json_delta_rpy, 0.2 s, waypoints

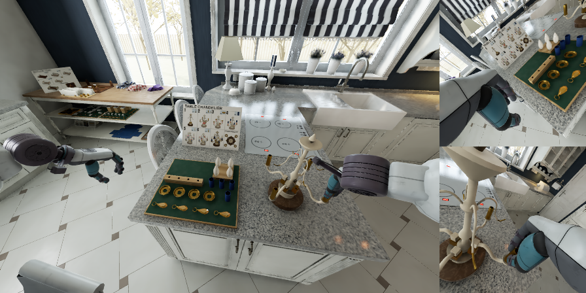R 536 -324 200, 4 2 -100, 75 -66 1, 9, tips 21 44 152, 30 72 154, 6 75 153. L 427 559 202, 0 0 -100, -96 26 1, 34, tips 21 -31 153, 30 -85 155, 6 -85 155. Base. Head 13 40. Camera 129 19 696, 75 17 -64, 22 -98 0

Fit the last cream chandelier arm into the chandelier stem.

{"right": {"position": {"x": 0.8, "y": 0.0, "z": -4.7}, "rotation": {"roll": 0.0, "pitch": -0.1, "yaw": 0.0}, "grip": 0.00, "thumb": {"thumb_x": 3.7, "thumb_y": 21.7, "thumb_z": -7.5}, "index": {"index_x": -0.6, "index_y": -14.0, "index_z": -5.3}, "middle": {"middle_x": 0.2, "middle_y": -8.3, "middle_z": -3.2}}, "left": {"position": {"x": -0.4, "y": 0.0, "z": 0.0}, "thumb": {"thumb_x": 0.1, "thumb_y": 0.0, "thumb_z": 0.0}, "index": {"index_x": 0.0, "index_y": 0.6, "index_z": 0.1}, "middle": {"middle_x": 0.1, "middle_y": -0.5, "middle_z": 0.1}}, "base": {"forward": -0.1, "left": 0.1, "turn_left": 0.0}, "head": {"pan": -0.1, "tilt": 0.0}}
